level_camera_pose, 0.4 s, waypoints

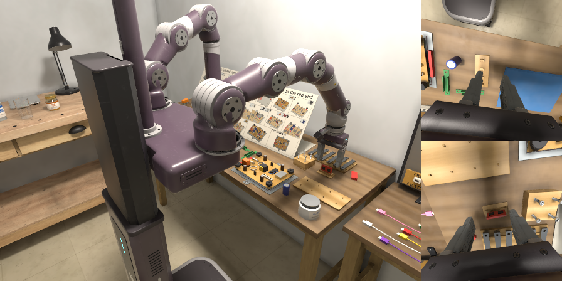R 437 604 927, 0 100 -2, -66 1 75, 67. L -5 571 1160, -1 100 -2, -60 1 80, 35. Base. Camera 678, -2 47 88, 100 5 0
R609651482500600498434501575067 L499643540499600498440501580035 B500500500

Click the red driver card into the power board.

R610657484500600500433500574056
